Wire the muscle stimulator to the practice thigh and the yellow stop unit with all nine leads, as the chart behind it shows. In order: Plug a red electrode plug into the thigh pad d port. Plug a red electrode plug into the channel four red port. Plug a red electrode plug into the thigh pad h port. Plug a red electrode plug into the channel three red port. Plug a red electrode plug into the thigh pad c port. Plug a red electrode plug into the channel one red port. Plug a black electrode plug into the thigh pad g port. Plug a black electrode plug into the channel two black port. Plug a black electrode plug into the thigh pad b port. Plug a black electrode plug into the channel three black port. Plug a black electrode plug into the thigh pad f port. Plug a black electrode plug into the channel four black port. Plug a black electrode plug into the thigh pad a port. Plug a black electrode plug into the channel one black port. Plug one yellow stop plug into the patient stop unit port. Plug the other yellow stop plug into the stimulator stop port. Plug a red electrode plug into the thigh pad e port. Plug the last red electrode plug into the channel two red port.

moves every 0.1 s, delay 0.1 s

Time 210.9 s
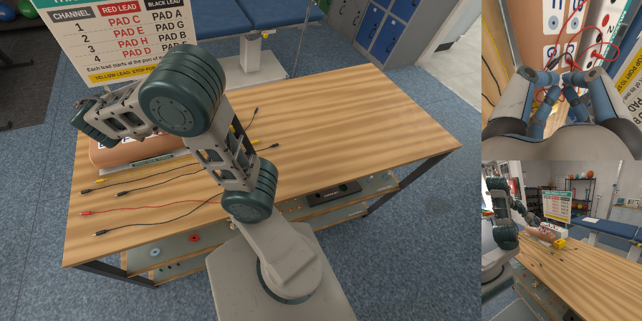C556 R428637380497578563541444572015t500482657i516500657m500517656r485500657e482551313 E482556

Rt500501500i499500500r501500500
R500500500t500504498i495500498m500495498r505500498
Rt500501500i499500500m500499500r501500500
Rt500503499i496500498m500496498r504500498
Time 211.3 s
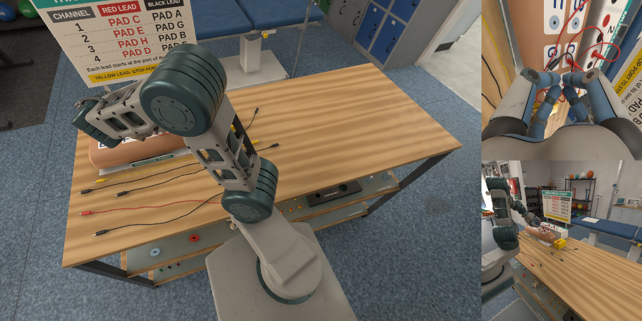C556 R428637380497578562541444572012t500485657i514500657m500515657r487500657e482551313 E482556

hold
Rt500500501i501500501m500501501r498500501
Rt500501500i499500500m500499500r501500500
Rt500502499i498500499m500497499r503500499
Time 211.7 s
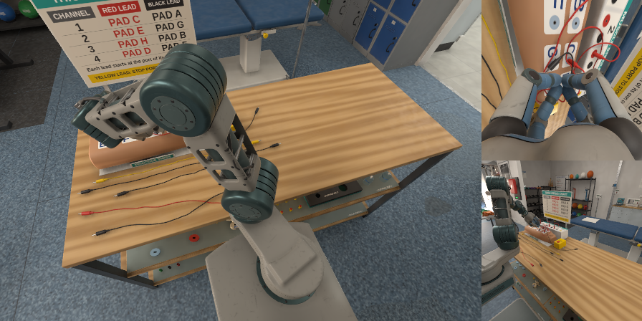C556 R428637380497578562541444572008t500487657i512500656m500514656r488500656e482551313 E482556

Rt500500501i501500501m500500501r499500501
Rt500499501r498500501
hold
Ri501500500r498500500
R503495501499496501500t500488500i513500500m500512500r487500500
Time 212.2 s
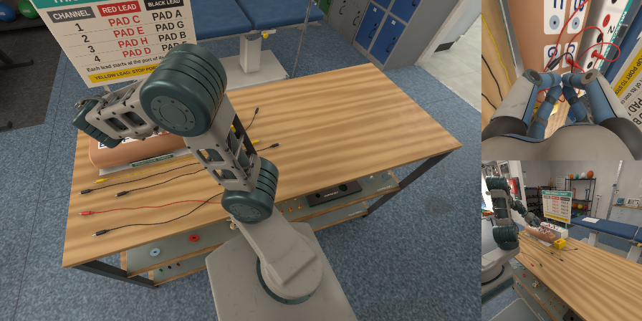C556 R428637380497578562541444572009t500486658i514500657m500514658r487500658e482551313 E482556

R507487503497489503500t500487500i514500500m500513500r486500500
R510481504495484504500i511500500r489500500
R511481504495483504500
R510483504496483505500
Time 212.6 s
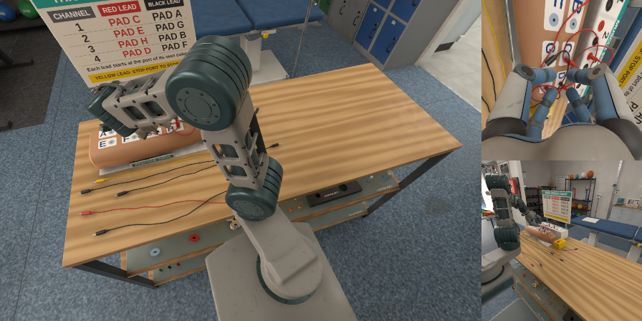C556 R430632381486580558532448579032t500474658i525500657m500525658r475500658e493549314 E482556

R510483504497482505500
R510485505498482506500
R509488505498483506500
R508494505499483506500
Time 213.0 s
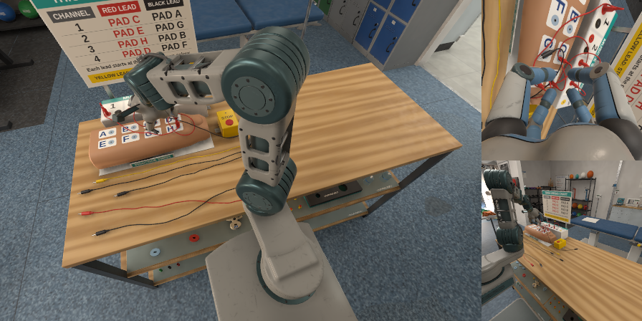C556 R433625382466580549514453587035t500473658i527500657m500527658r473500658e511547315 E482556

R507502506500483507500
R504513505499486506500
R501523504499491503500
R498522502499495501500
